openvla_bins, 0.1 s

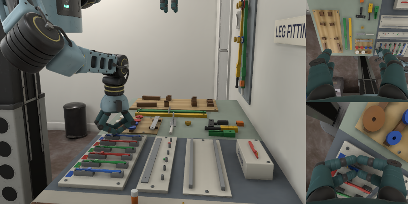R -121 101 925, -3 95 30, 91 -10 39, 0, tips 19 -7 108, 19 7 108, -19 8 109, -19 -8 109. L 58 -335 1035, 1 97 23, -13 23 -97, 112, tips 19 66 131, 19 -66 131, -19 -66 131, -19 66 131. Base. Camera 316, -1 -97 -23

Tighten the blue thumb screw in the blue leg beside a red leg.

128 128 128 128 128 128 14 128 126 128 128 130 128 128 130 128 128 126 128 128 128 128 128 128 128 255 128 128 128 128 128 128 128 128 128 128 128 128 128 128 128
